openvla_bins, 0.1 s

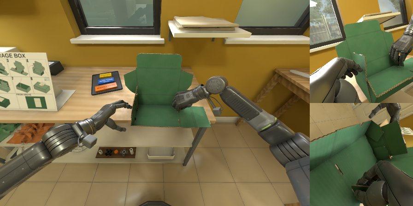R 128 31 609, -7 41 91, -99 9 -12, 0, tips 15 38 123, 21 51 125, 4 50 125, -13 48 121, -27 48 108. L -124 64 493, 57 29 77, -18 96 -22, 83, tips 15 2 124, 21 -96 126, 4 -96 125, -12 -97 122, -27 -95 107. Base. Head 0 35. Camera 1276, 0 -72 -69

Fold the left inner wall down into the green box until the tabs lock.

126 130 129 131 134 132 0 128 128 128 128 128 128 128 128 128 128 128 128 128 128 128 132 128 129 128 120 117 220 128 128 128 128 128 128 128 128 128 128 128 128 128 128 128 128 128 128 128 128
